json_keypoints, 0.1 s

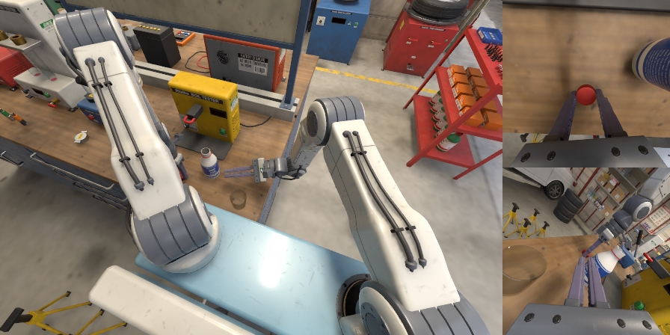R 550 243 98, -35 91 -21, 69 40 60, 5. L 515 450 14, 0 0 -100, 13 -99 0, 36. Camera 226 26 707, 52 20 -83, 36 -93 0
{"right": {"points": [592.3, 133.1, 122.3, 541.7, 237.7, 90.0, 559.0, 247.8, 105.2]}, "left": {"points": [514.7, 450.0, 134.0, 518.6, 421.9, 14.1, 511.2, 477.6, 14.0]}}

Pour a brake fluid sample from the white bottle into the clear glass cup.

{"right": {"points": [595.0, 134.9, 123.2, 529.8, 231.0, 78.8, 575.5, 257.5, 117.0]}, "left": {"points": [514.7, 450.0, 133.8, 520.1, 412.1, 13.9, 509.9, 487.5, 13.8]}}
